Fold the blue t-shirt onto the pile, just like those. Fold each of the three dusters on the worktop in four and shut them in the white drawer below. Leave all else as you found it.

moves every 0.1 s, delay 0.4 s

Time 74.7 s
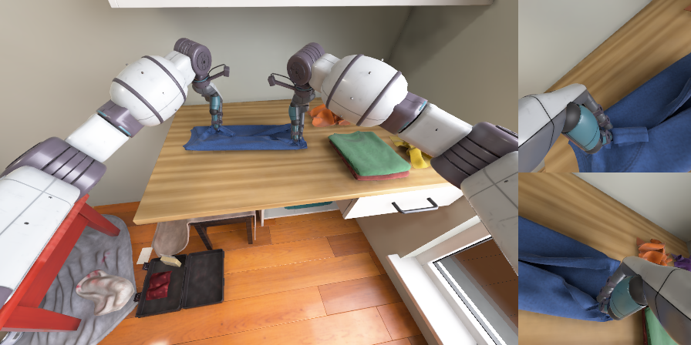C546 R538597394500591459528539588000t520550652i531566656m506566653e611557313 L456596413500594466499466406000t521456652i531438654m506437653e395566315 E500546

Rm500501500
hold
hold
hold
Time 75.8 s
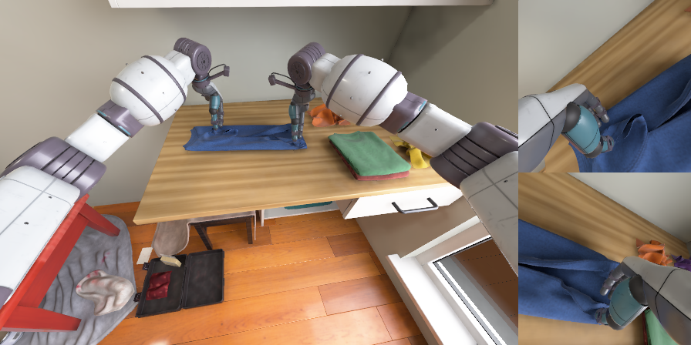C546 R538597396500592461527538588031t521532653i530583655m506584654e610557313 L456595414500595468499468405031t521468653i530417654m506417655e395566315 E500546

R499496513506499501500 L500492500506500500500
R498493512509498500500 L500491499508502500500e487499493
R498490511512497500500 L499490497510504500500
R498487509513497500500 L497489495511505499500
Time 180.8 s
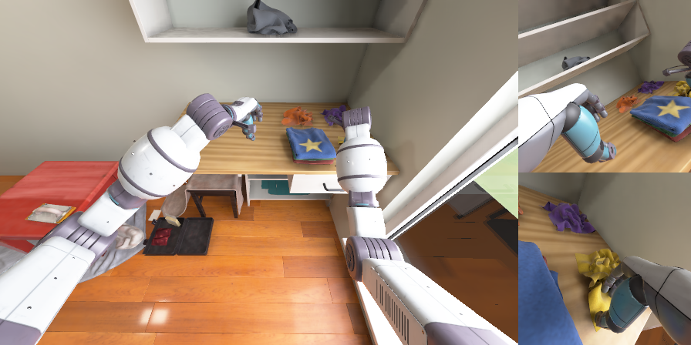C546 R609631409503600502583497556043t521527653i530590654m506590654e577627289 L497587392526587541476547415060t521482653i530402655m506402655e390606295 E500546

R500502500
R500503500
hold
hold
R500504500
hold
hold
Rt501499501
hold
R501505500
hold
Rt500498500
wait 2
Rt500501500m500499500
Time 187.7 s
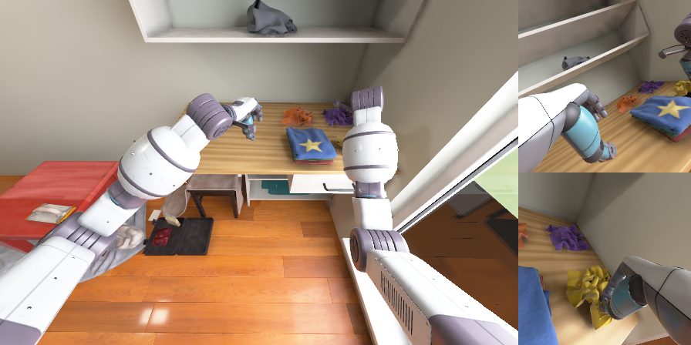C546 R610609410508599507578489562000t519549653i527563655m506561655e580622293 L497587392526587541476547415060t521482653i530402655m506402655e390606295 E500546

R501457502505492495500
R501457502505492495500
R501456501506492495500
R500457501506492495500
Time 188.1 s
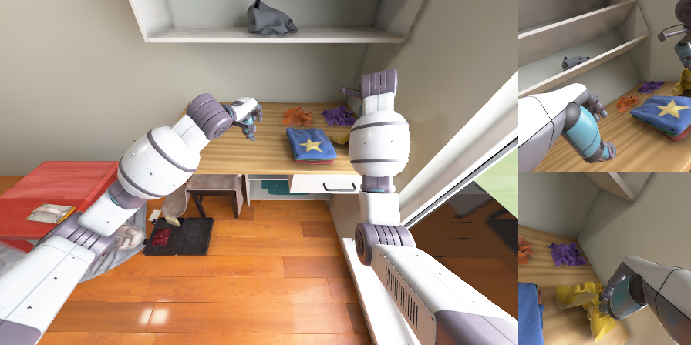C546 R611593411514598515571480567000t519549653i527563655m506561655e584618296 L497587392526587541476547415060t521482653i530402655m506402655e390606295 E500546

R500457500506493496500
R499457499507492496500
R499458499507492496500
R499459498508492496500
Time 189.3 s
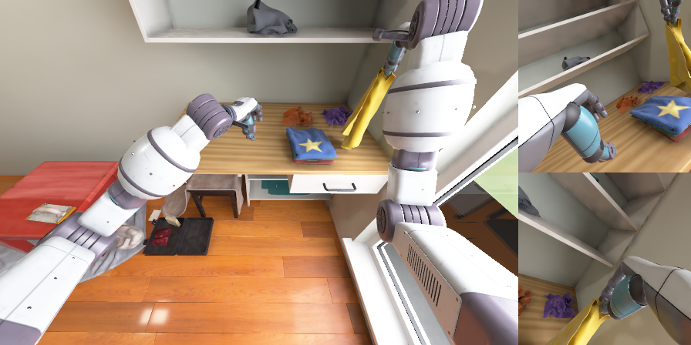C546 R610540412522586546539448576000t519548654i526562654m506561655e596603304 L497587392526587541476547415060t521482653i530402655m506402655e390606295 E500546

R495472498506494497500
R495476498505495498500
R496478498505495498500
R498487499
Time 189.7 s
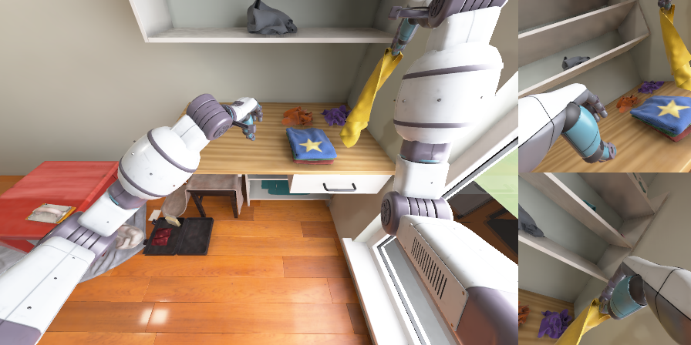C546 R608525411521580556529440575000t519548654i526562654m506561655e597598306 L497587392526587541476547415060t521482653i530402655m506402655e390606295 E500546

hold
hold
hold
hold
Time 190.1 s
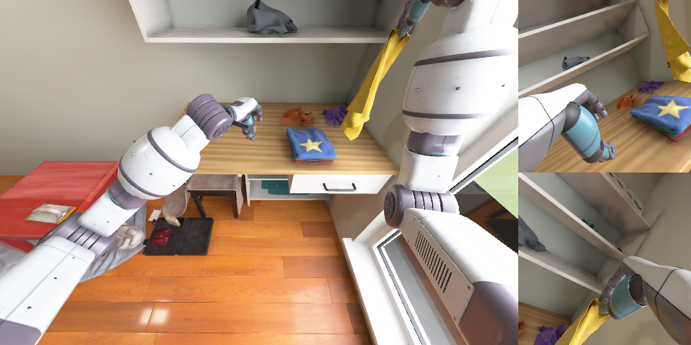C546 R606514411519575563522434572000t519548654i526562654m506561655e598594308 L497587392526587541476547415060t521482653i530402655m506402655e390606295 E500546

hold
hold
hold
R497500502500502500500 L503499502499500496500t500495500i500503500m500503500
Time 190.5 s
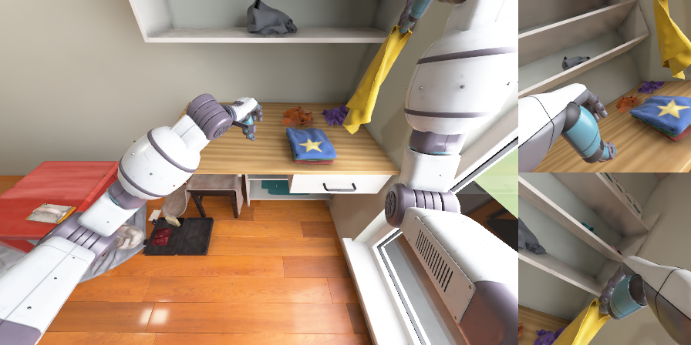C546 R605513411519575564521433572000t519548654i526562654m506561655e599593308 L497587392526587541476547415060t521482653i530402655m506402655e390606295 E500546

R493499503500505500500 L506497505499499492500t500493500i500505500m500505500
R490499504500508500500 L508496507498499489500t500493500i500505500m500505500
R490498505500509500500 L509496507498499488500t500495500i500506500m500505500
R489498505500510500500 L510495507498498487500t500497500i500505500m500505500
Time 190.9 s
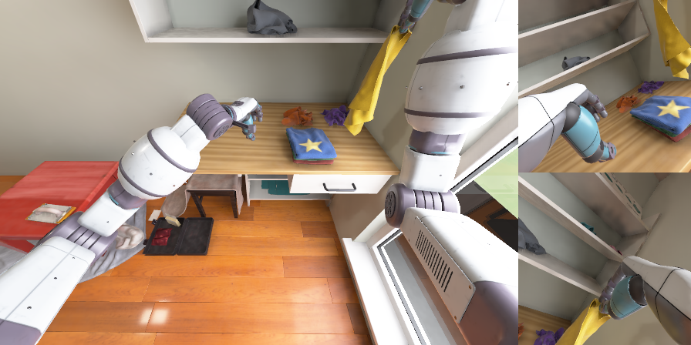C546 R605513411519574564521433571000t519548654i526562654m506561655e599593308 L497587392526587541476547415060t521482653i530402655m506402655e390606295 E500546

R489498505500510499500 L511495508498498486500t500498500m500501500
R488498505500511499500 L513495509498498484500t501489498i500508499m500504499
R488498506500512500500 L512495509498498484500t500499500i500502500m500501500
R487498507500512500500 L513495509498498483500i500499500m500501500
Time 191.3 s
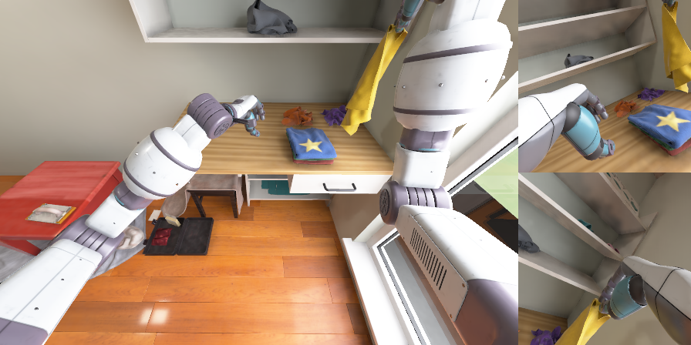C546 R602513412524575562528433569000t519548654i526562654m506561655e595592311 L501585395537584539483548414046t521474653i530408655m506408655e393610294 E500546

R486499507500512499500 L514494510498498483500e520515496
R486498507500513499500 L514495510497498482500
R486498507500514500500 L515495510497498482500
R485498508500514500500 L515495510497498481500
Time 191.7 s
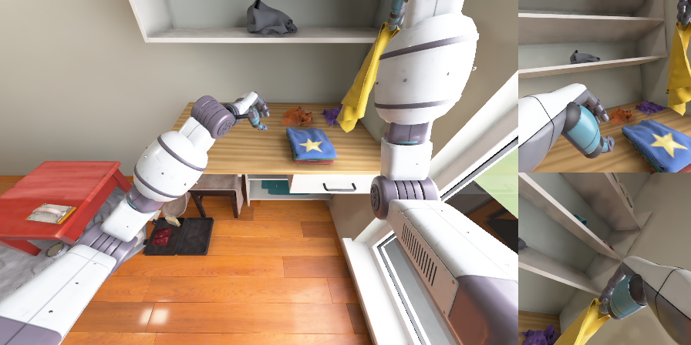C546 R598512414534575557539433564000t519548654i526562654m506561655e589590314 L506582398554576537496546412034t522467653i530415654m506412654e400616293 E500546

R485498508500514499500 L516495510497497481500
R485498508499514499500 L516495510498497481500
R486497507500514500500 L516495510498497481500e533516493
R486498507500513500500 L516495510497497481500e526511496
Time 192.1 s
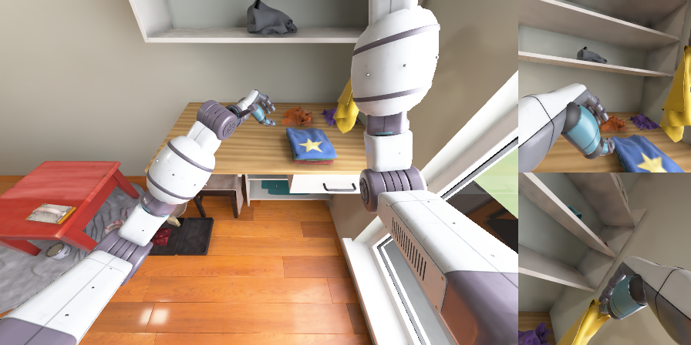C546 R593511417544574550550433556000t519548654i526563654m506561655e581586319 L513579402570562535509542410040t521472653i530412655m506411654e409622291 E500546

R486498508500513500500 L516495510497497482500e521507498
R486498508500513499500 L516495510498498482500e519505498
R487497507500513499500 L516496510498498482500e519505498
R487499507500512500500 L516496509497498483500e520505498
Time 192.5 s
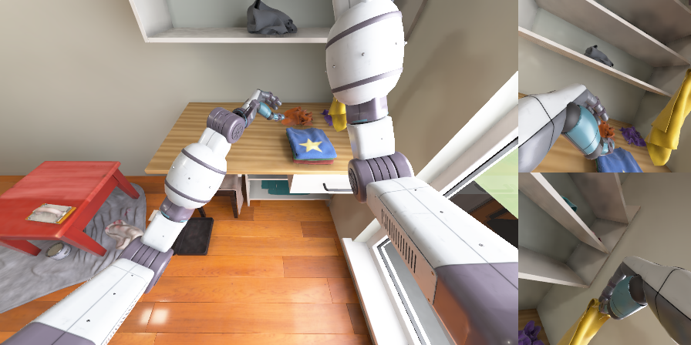C546 R588510420553574541560433545000t519548654i526563655m506561655e573580323 L520576406583542535522533408040t521472653i530412655m506411654e423629288 E500546

R488498507500512500500 L515496508497498484500e523505498
R488498506500511500500 L515495508498498484500e529507495
R489498506499511500500 L514496508498497485500e536509493
R490499506500510500500 L514496507498498486500e539509492
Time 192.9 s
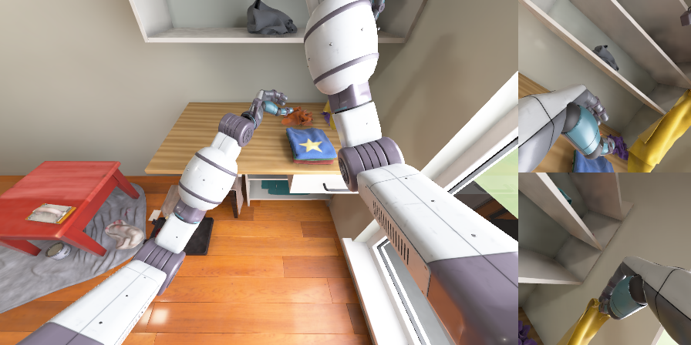C546 R583510422560574530567433533000t520548654i526563655m506560655e566572327 L527573410591521536532522408040t521472653i530412655m506411654e430631288 E500546

R492499506500509500500 L513497506498498487500e538507491
R492499505500508500500 L511498506498498489500
R493497504500507500500 L510497505498498490500e525502495
R495499502 Le514501497
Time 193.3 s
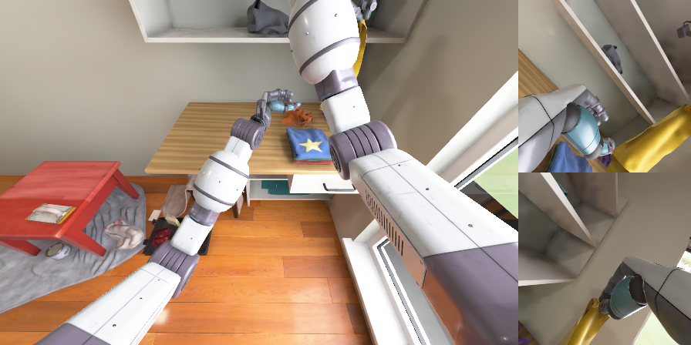C546 R578509425564574520571433521000t520548654i526563655m506560655e558564330 L533570414593502538537510408040t521472653i530412655m506411654e441633287 E500546

hold
hold
L501500500
hold
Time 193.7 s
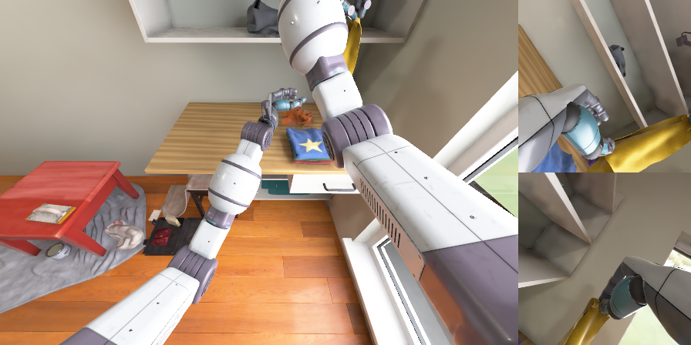C546 R575508426566574512573433512000t520548654i526563655m506560655e552556331 L538568416591488540540501408040t521472653i530412655m506411654e454635284 E500546

hold
hold
hold
hold
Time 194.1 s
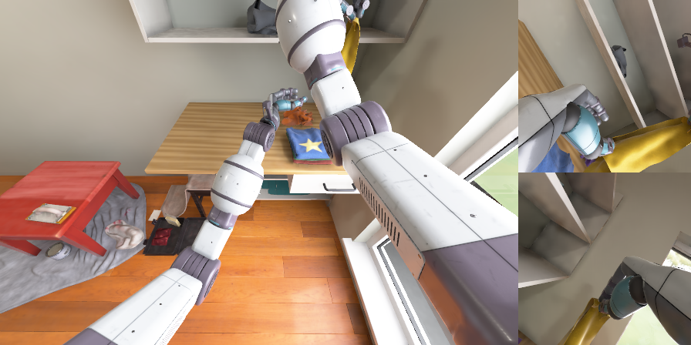C546 R575508427566574511573433512000t520548654i526563655m506560655e552555331 L538568417591486540541500409040t521472653i530412655m506411654e455635284 E500546

hold
hold
hold
hold
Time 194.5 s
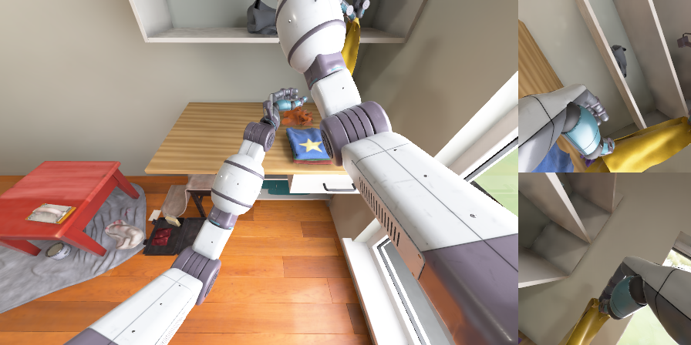C546 R575508427566574511573433512000t520548654i526563655m506560655e552555331 L539568417591486540541500409040t521472653i530412655m506411654e455635284 E500546

hold
hold
hold
hold
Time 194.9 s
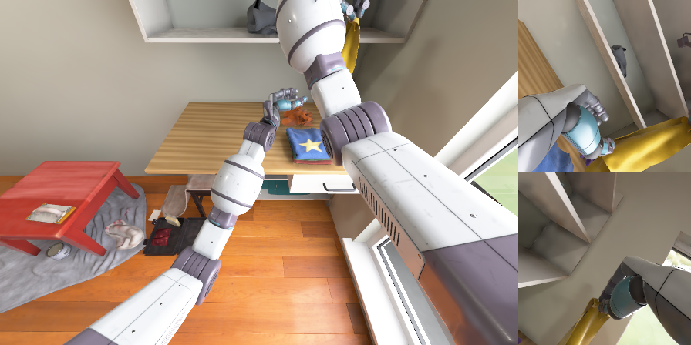C546 R575508427566574511573433512000t520548654i526563655m506560655e552555331 L539568417591487540541500409040t521472653i530412655m506411654e455635284 E500546

hold
hold
hold
hold
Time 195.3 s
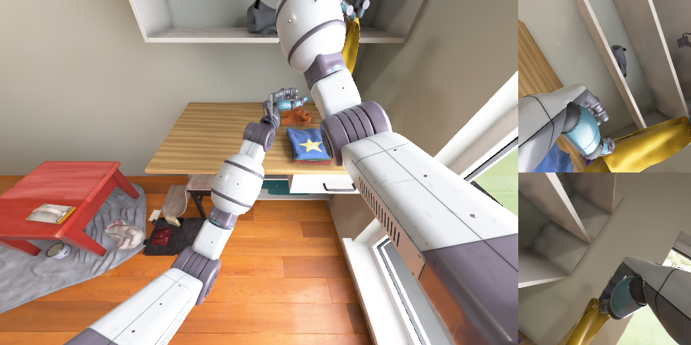C546 R575508427566574511573433512000t520548654i526563655m506560655e552555331 L539568417591487540541500409040t521472653i530412655m506411654e455635284 E500546

hold
L504499504e500497504
L509499508e500494509
L512499511e499491513
R500501500 L514500513e498489514
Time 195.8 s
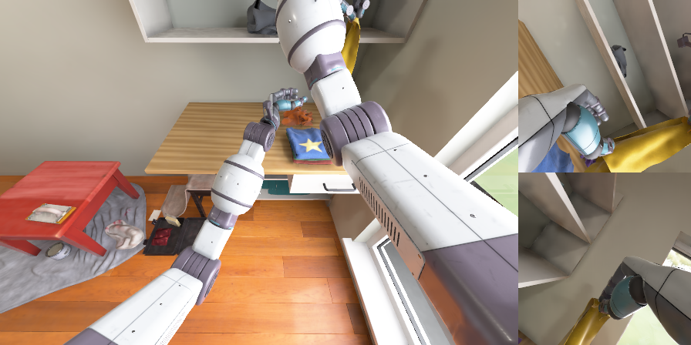C546 R575508427566574511573433512000t520548654i526563655m506560655e552555331 L539568417591487540541500409040t521472653i530412655m506411654e455635284 E500546

L516499513e500487515
L517498514500500499500e502487516
L518499513e504487515
L519498513e506486515
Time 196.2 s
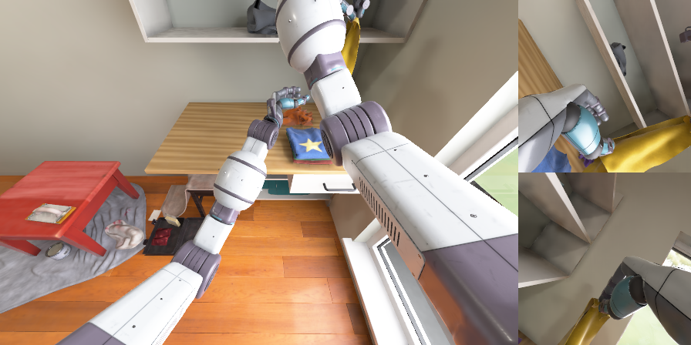C546 R575508427566574511573433512000t520548654i526563655m506560655e552555331 L542567420591486540541500409040t521472653i530412655m506411654e455633287 E500546

L520497512e507485514
L521498512e508486514
L520497511e509486513
L520498510e509486512
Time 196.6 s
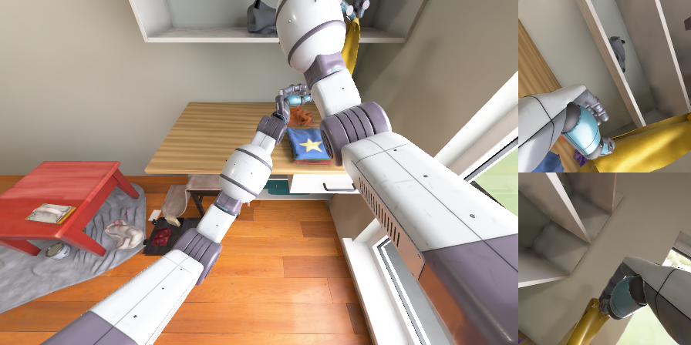C546 R575508426566574511573433512000t520548654i526563655m506560655e552555331 L550567426591486540540500409040t521472653i530412655m506411654e456627293 E500546

L519497508e508486511
L518498507e507488510
L516498506e508490509
L513498505e507492506
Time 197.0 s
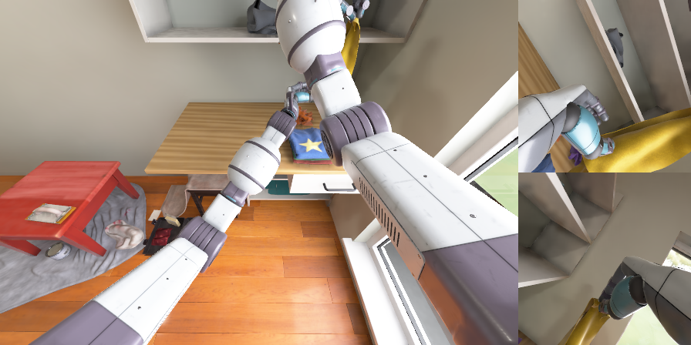C546 R575508426566574511573433512000t520548654i526563655m506560655e552555331 L558566431591485540540500409040t521472653i530412655m506411654e459621299 E500546

L508499503e505494503
Le502498501
hold
hold
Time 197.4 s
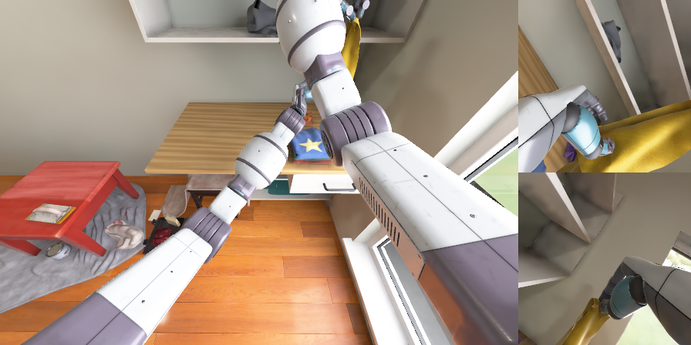C546 R575508426566574511573433512000t520548654i526563655m506560655e552555331 L565565433590486540540500409040t521472653i530412655m506411654e463616303 E500546

L500499500501500500500
hold
hold
hold
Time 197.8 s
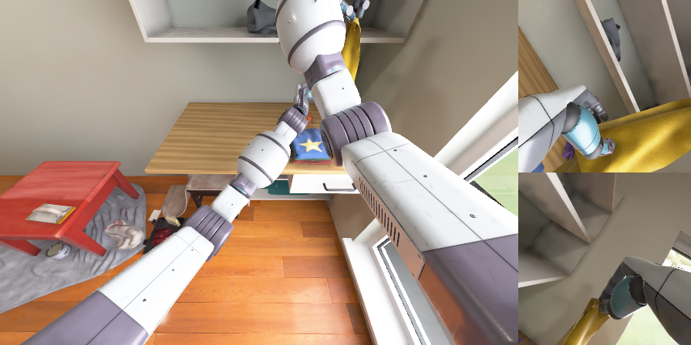C546 R575508426566574511573433512000t520548654i526563655m506560655e552555331 L567565434590486540540499409040t521472653i530412655m506411654e464615304 E500546

hold
hold
hold
hold
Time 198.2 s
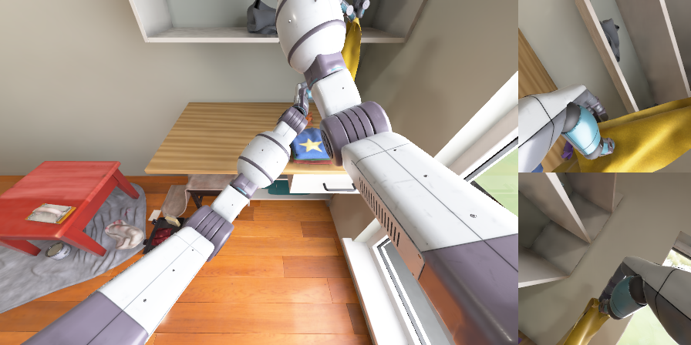C546 R575508426566574511573433512000t520548654i526563655m506560655e552555331 L567565434590485540540500409040t521472653i530412655m506411654e464615304 E500546

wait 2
L496501501t500497500i500502500m500502500e493498502
L492501501t500496500i500505500m500505500e487497504
L490501503t500496500e485497505
L491501504t500496499m500501500e487496506
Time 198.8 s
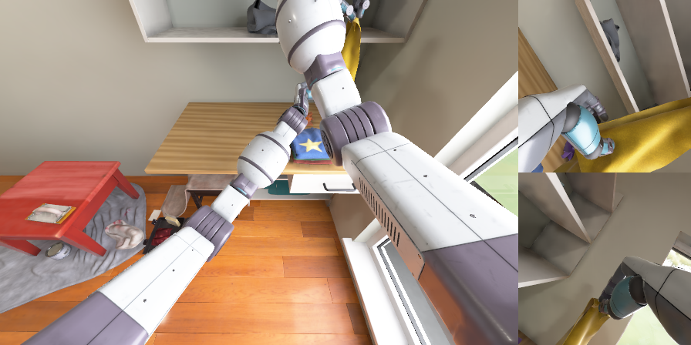C546 R575508426566574511573433512000t520548654i526563655m506560655e552555331 L567565434590485540540500409040t521472653i530412655m506411654e464615304 E500546

L495500506t501489497i500506498m500502499e490494507
L498498507t500501500i500501500m500501500e494491507
L501499508t500503501i500499500e497491507
L502499509i500497501e499490508
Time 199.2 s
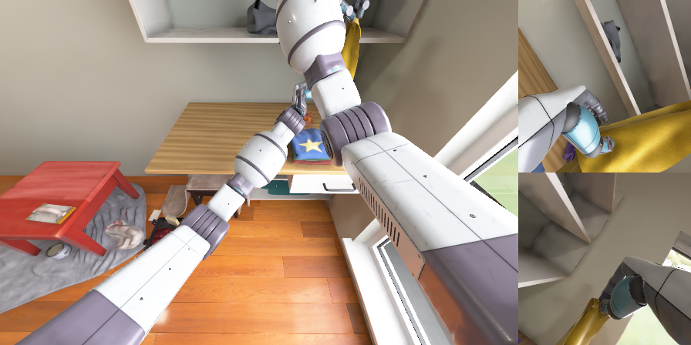C546 R575508426566574511573433512000t520548654i526563655m506560655e552555331 L564565434590485540541500409032t521468653i530416655m506415654e460614305 E500546

L503500508e500491507
L503499507e501492506
hold
hold
